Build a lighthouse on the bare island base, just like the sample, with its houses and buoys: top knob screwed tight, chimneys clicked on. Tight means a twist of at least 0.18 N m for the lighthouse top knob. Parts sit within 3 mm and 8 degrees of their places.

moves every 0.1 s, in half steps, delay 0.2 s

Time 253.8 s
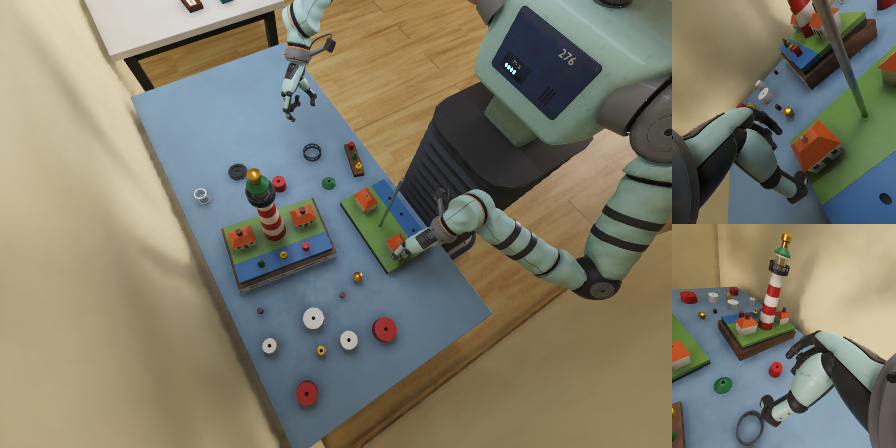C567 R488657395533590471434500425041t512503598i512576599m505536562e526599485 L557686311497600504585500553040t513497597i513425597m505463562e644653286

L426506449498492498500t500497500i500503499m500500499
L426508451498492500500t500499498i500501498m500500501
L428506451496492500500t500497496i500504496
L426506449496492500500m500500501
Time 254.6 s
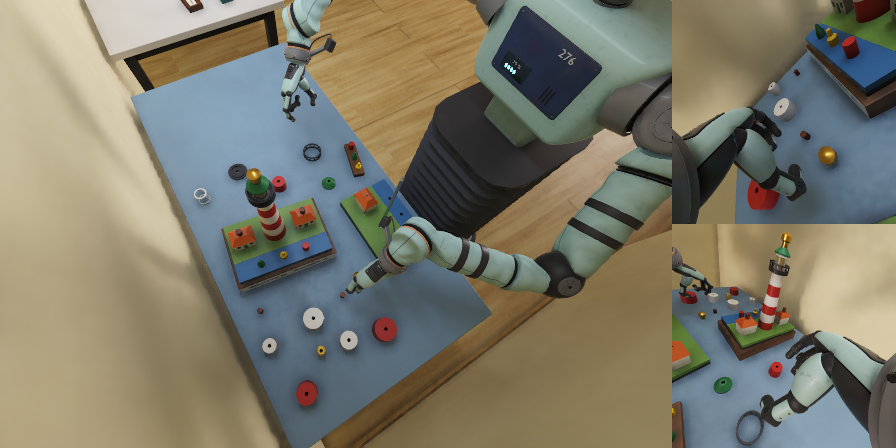C567 R488658395533590471434500425041t512503598i512576599m505536562e526599485 L524689288500600501577499563029t513489591i513432592m505463563e614643287

L490528492t500497500i500502500m500500498
L500514498t500499500m500500499
Lt500501500
Lt500498500i500504499m500500499
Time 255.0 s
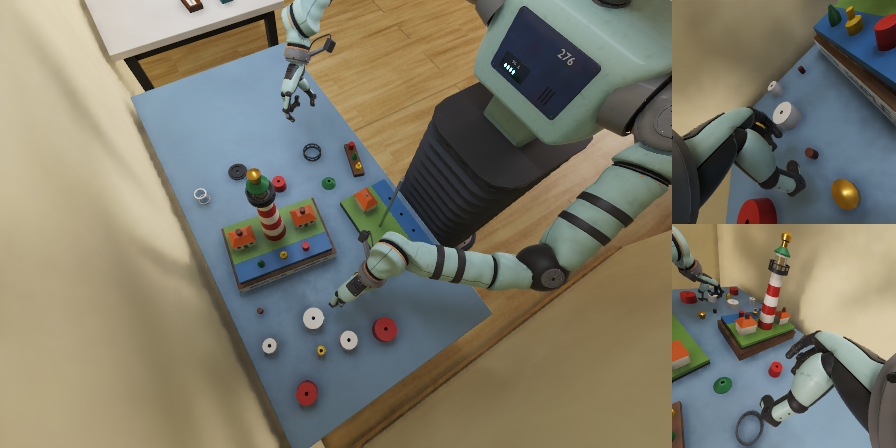C567 R487658395533590471434500425041t512503598i512576599m505536562e527599485 L517695283500600500576500565024t513486590i513435591m505463562e610642289

L502498500t500501500i500501500m500500501
Lt500498500i500502500m500501500
Lt500499500i500499500m500500501
Li500499500
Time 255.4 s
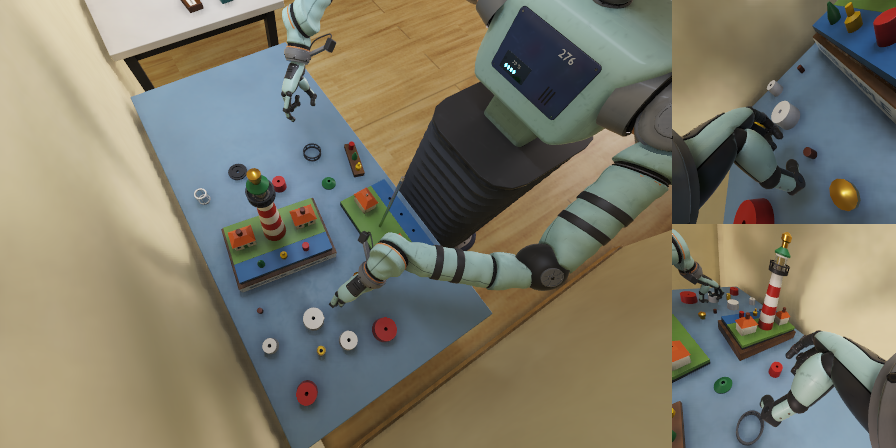C567 R488657395533590471434500425041t512503598i512576599m505536562e527599485 L517695283500600500576500565022t513485590i514438591m505463562e610642289

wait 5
Lt501501501i500499502
Lt501504507i499494509
Lt502512513i499484513
Lt500520512i499478510
Lt499520506i500485504
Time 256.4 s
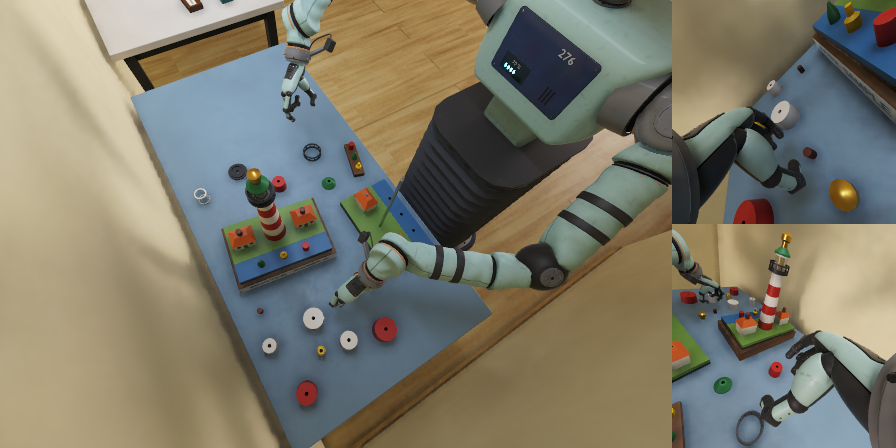C567 R488657395533590471434500425041t512503598i512576599m505536562e527599485 L517695283500600500576500565026t514487595i513433598m505463562e610642289

Lt499515500i501494500
Lt499507499i501497499
hold
hold
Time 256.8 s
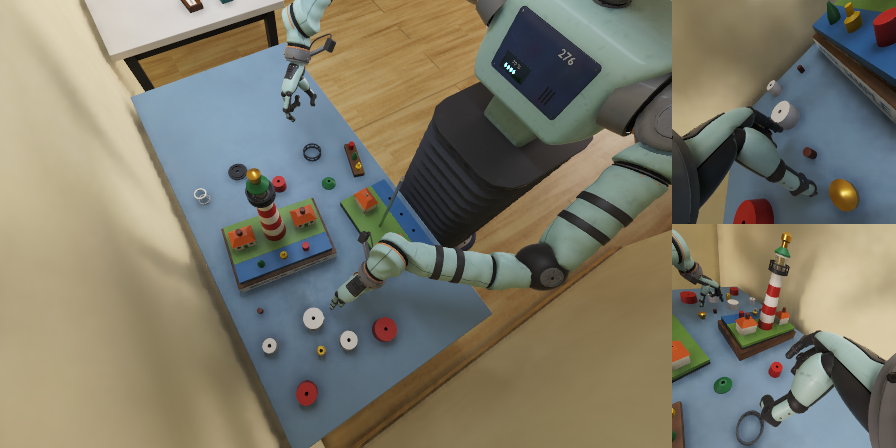C567 R488657395533590471434500425041t512503598i512576599m505536562e527599485 L517695283500600500576500565056t514508604i513416605m505463562e610642289

L500508502t500490501i500506500
L500518504t500484501i500512501
L500522504i500512500
L498522504t500489500i500511500
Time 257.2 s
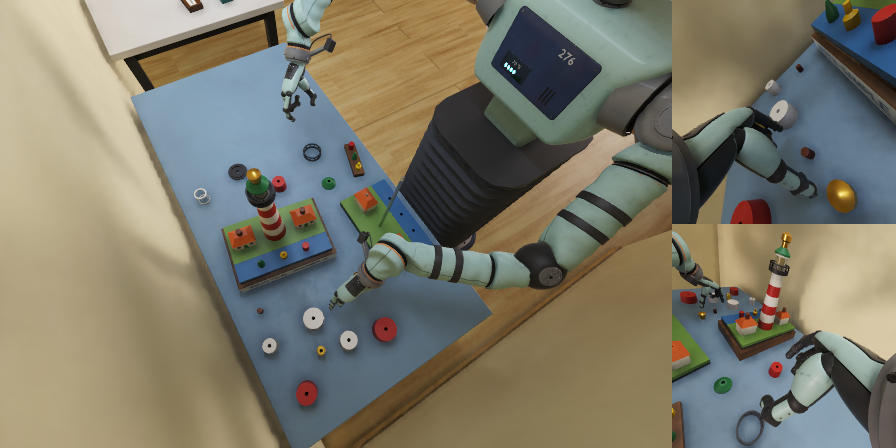C567 R488657395533590471434500425041t512503598i512576599m505536562e527599485 L517697284500600500576500565052t513505604i513417605m505463562e609643290

L498520504t500488500i500512500
L500518502t500487500i500512500
L502510502t500489500i500512500
L502502502t500491500i500512500
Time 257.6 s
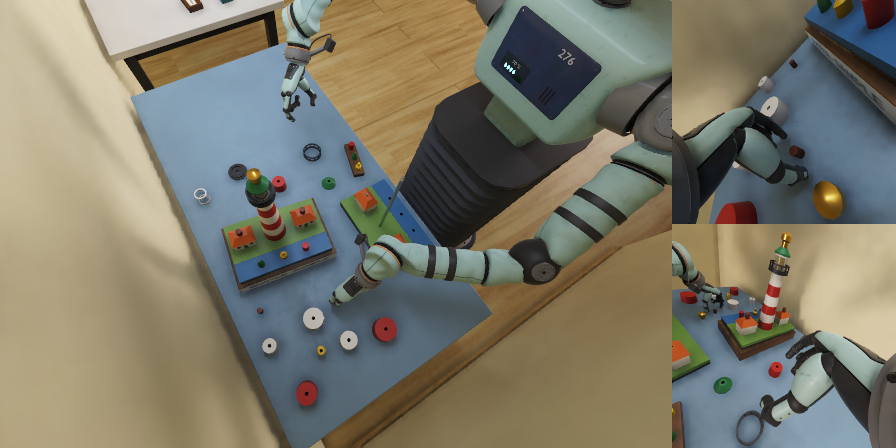C567 R487657395533590471434500425041t512503598i512576599m505536562e527599485 L516703285500600500576500565025t513487605i513435606m505463562e608644293

L502500500t499491500i500512500
Lt500490500i500506500
Lt500496500i500506500
Lt500495500i501506500
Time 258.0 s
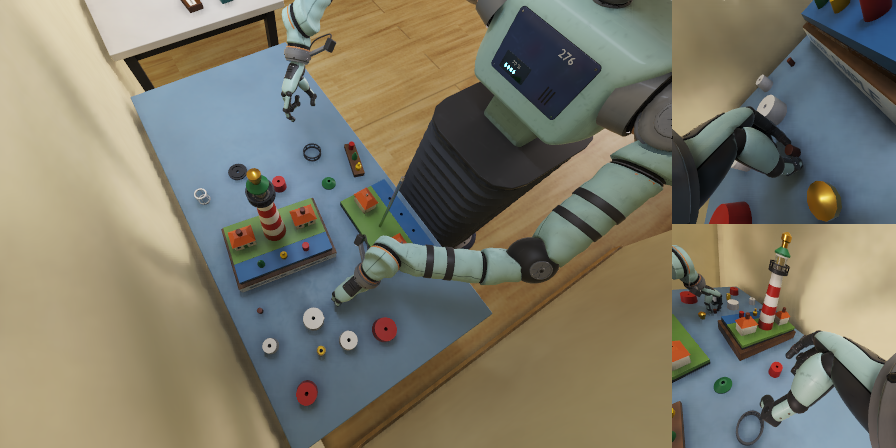C567 R488657395533590471434500425041t512503598i512576599m505536562e527599485 L516704285500600500576500565009t513477605i513447606m505463562e607644293

Lt500495500i501507500
Lt500496499i500504499
Lt501492497i501507497m500500498
Lt501488496i502511495m500500497
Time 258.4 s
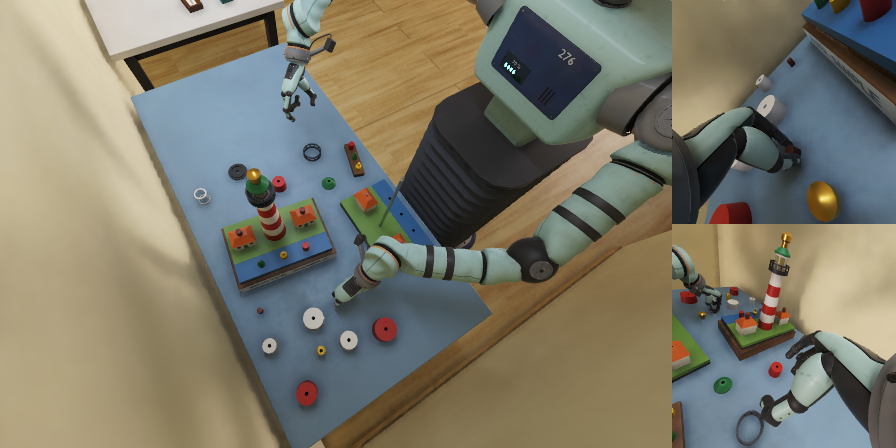C567 R488657395533590471434500425041t512503598i512576599m505536562e527599485 L516704285500600500576500565004t513473605i513451607m505463562e607644293

hold
Lt501488496i502512496m500500497
hold
Lm500500497
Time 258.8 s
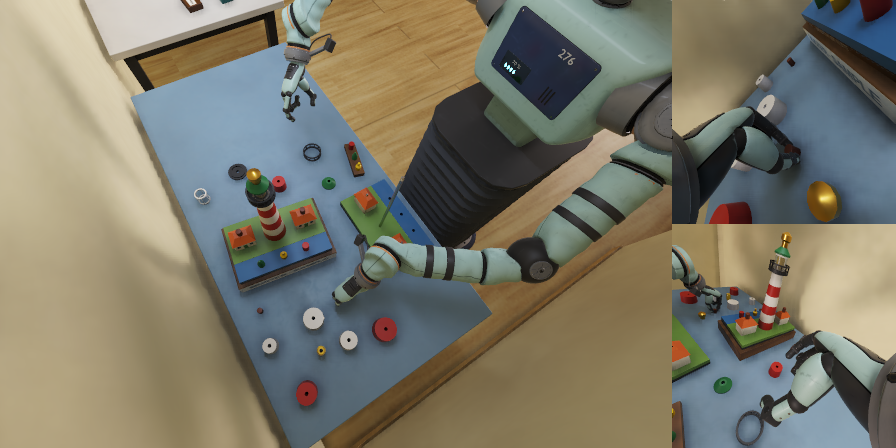C567 R488657395533590471434500425041t512503598i512576599m505536562e527599485 L516704285500600500576500565002t513472605i514452605m505463559e607644293

hold
hold
L504476500m500500498
L502450500
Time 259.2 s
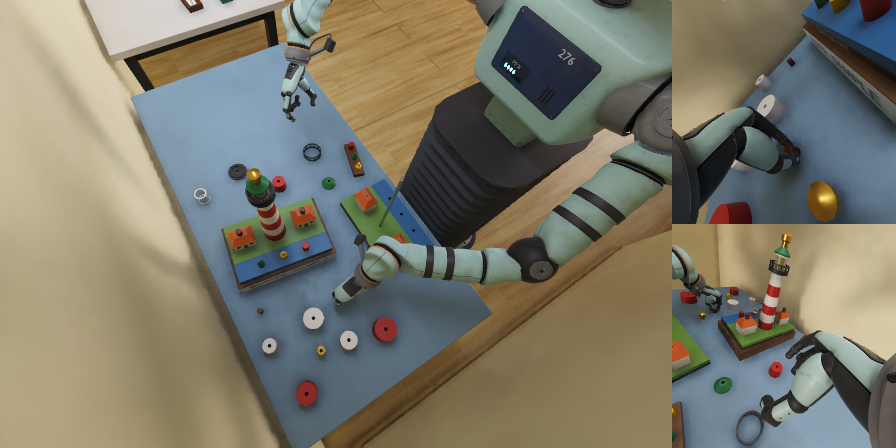C567 R488657395533590471434500425041t512503598i512576599m505536562e527599485 L516704285500600500576500565002t513472604i514451606m505463557e607644293

L492426504500498500500
L478410509m500500498e474472493
L459408518500496500500e452462506
L443414527500494500500e435458523
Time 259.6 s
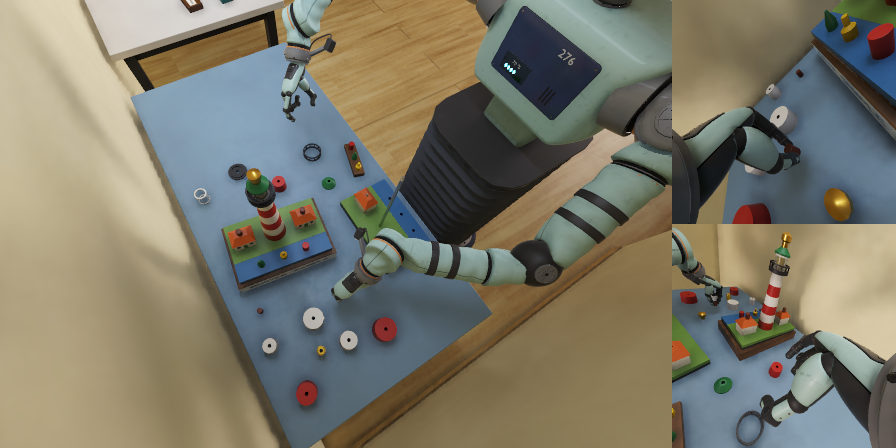C567 R488657395533590471434500425041t512503598i512576599m505536562e527599485 L515692286499600500575500566002t513472604i514451606m505463555e608642291

L442418539502494500500
L450420552502494502500
L463422564
L477426573502500502500
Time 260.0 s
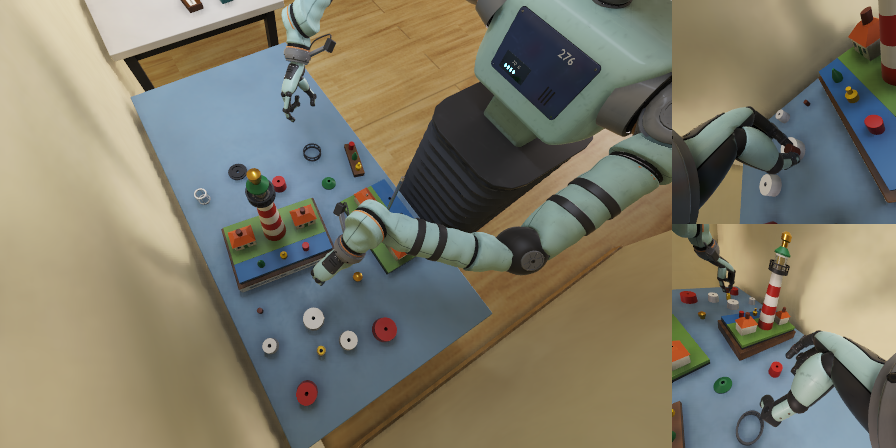C567 R487658395533590471434500425041t512503598i512576599m505536562e527599485 L501671294499600501572500569002t513472604i514451606m505463553e593632297

L490428580504502504500
L502432586504502504500
L510438589504504504500t502489497m500499499e481492529
L518444589504504504500e483482513
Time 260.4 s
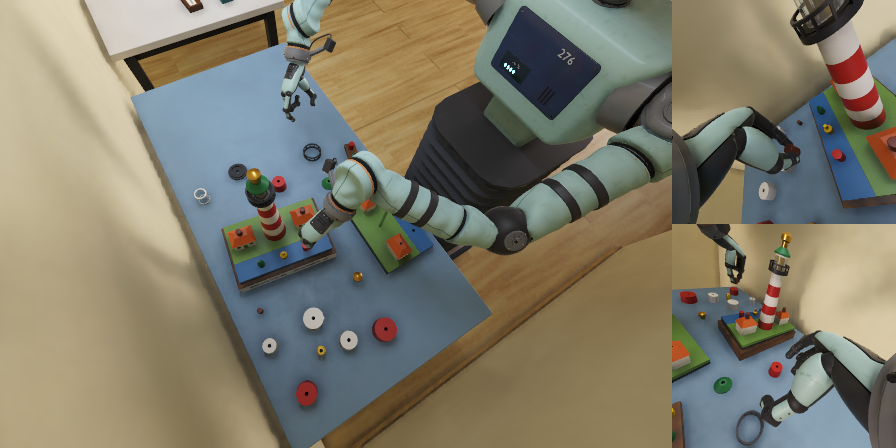C567 R488657395533590471434500425041t512503598i512576599m505536562e527599485 L497658310497600503573500569002t513472604i514451606m505463553e587629303

L526452587504504502500e484472501
L532462584504506500500e484466495
L542476580502506500500e488472493
L553492574e492480494
